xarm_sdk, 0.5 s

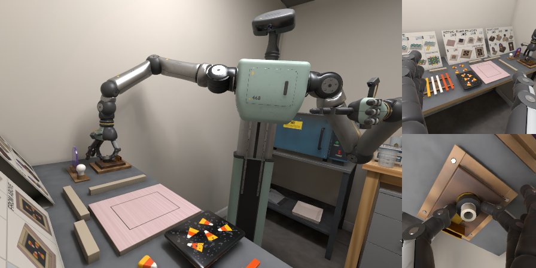R 240 -710 51, 1 0 -100, 7 -100 0, 33, tips 0 -27 144, 23 78 145, 0 24 147, -23 86 142. L 424 137 346, 47 -88 -7, -88 -47 -5, 126, tips 0 76 145, 23 -74 147, 0 -74 147, -23 -74 147. Base. Camera 1000 -162 338, -98 -14 -17, -16 98 8
right.set_servo_cartesian([239.9, -710.3, 51.1, -179.9, -0.5, 4.3])
right.set_gripper_position(224)
right.move_thumb(0.0, -27.0, 144.5)
right.move_index(23.0, 77.9, 144.8)
right.move_middle(0.0, 24.0, 146.6)
right.move_ring(-23.0, 86.1, 141.8)
left.set_servo_cartesian([424.4, 136.8, 345.8, -145.6, -85.0, -96.3])
left.set_gripper_position(850)
left.move_thumb(0.0, 75.8, 144.9)
left.move_index(23.0, -74.1, 146.5)
left.move_middle(0.0, -74.1, 146.5)
left.move_ring(-23.0, -74.1, 146.5)
base.move(0.0, 0.0, 0.0)

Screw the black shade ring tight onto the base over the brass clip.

right.set_servo_cartesian([240.1, -710.1, 51.2, -179.9, -0.4, 5.1])
right.set_gripper_position(305)
right.move_thumb(0.0, -32.9, 144.2)
right.move_index(23.0, 95.5, 134.4)
right.move_middle(0.0, 30.2, 146.3)
right.move_ring(-23.0, 99.8, 131.7)
left.set_servo_cartesian([424.6, 136.6, 345.9, -144.8, -85.1, -97.1])
base.move(0.1, 0.0, 0.0)
